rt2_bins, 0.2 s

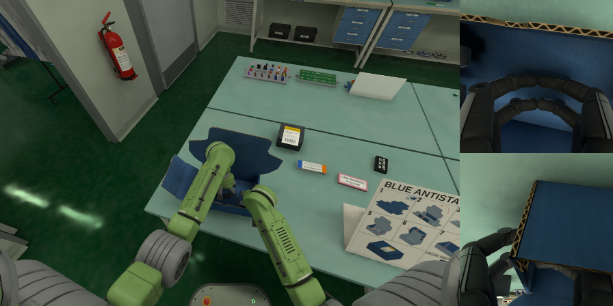R 467 -97 853, 46 -4 -89, 8 100 0, 6, tips 18 -13 129, 18 9 126, -18 5 121, -18 -18 131. L 486 32 865, 0 0 -100, 6 100 0, 0, tips 18 7 130, 18 -6 130, -18 -5 130, -18 8 130. Base. Head 0 52. Camera 107 1 1610, 62 0 -79, 0 -100 0

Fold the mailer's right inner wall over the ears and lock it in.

0 128 128 128 128 128 128 255 128 128 128 128 128 128 128 128 128 128 128 128 128 128 120 128 128 128 255 128 128 128 128 128 128 128 128 128 128 128 128 128 128 128 128 128
